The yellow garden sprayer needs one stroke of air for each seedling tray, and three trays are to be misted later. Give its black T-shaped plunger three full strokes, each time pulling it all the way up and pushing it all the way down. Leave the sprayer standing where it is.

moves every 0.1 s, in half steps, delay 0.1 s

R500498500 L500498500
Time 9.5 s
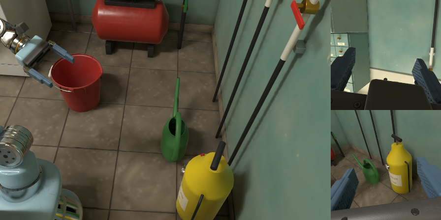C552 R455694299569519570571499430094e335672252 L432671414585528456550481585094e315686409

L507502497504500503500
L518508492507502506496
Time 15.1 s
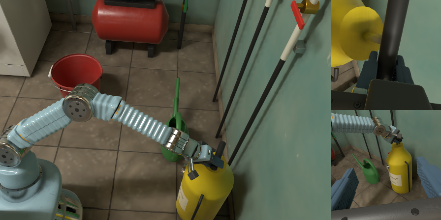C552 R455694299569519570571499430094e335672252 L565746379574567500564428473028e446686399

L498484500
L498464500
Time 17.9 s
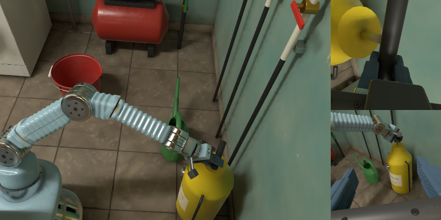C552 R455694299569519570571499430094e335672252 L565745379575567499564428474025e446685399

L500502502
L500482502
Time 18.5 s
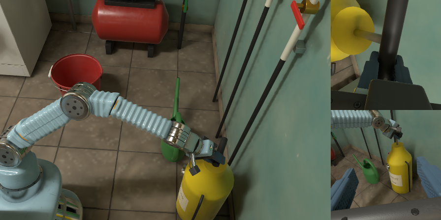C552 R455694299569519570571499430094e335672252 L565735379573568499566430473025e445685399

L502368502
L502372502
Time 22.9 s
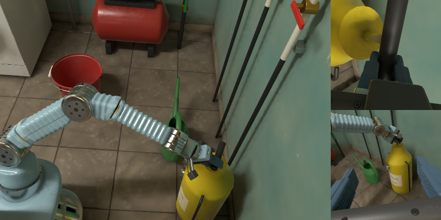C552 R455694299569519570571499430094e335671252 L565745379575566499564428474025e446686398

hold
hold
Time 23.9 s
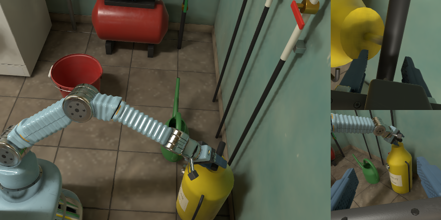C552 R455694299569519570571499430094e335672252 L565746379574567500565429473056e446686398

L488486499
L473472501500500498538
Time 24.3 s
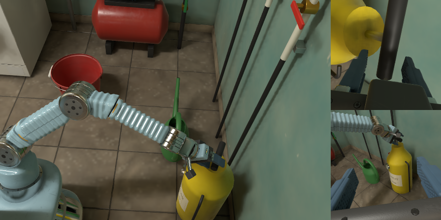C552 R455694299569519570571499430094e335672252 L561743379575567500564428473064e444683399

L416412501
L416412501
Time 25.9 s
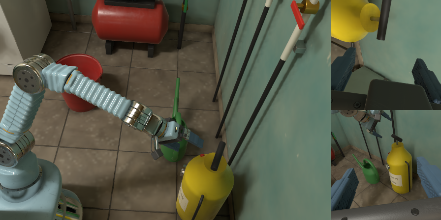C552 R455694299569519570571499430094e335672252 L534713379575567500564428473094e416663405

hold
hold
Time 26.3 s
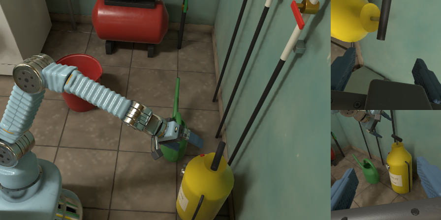C552 R455694299569519570571499430094e335672252 L534713379575567500564428473094e416663405

hold
hold
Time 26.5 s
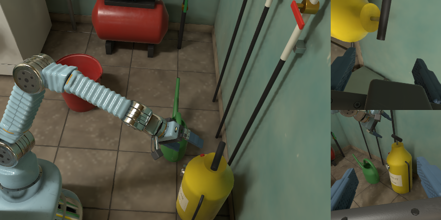C552 R455694299569519570571499430094e335672252 L534713379575567500564428473094e416663405

hold
hold
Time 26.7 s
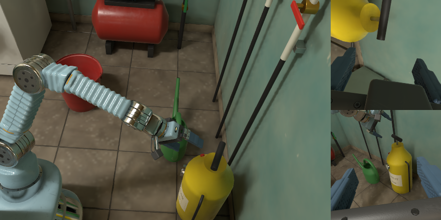C552 R455694299569519570571499430094e335672252 L534713379575567500564428473094e416663405

done
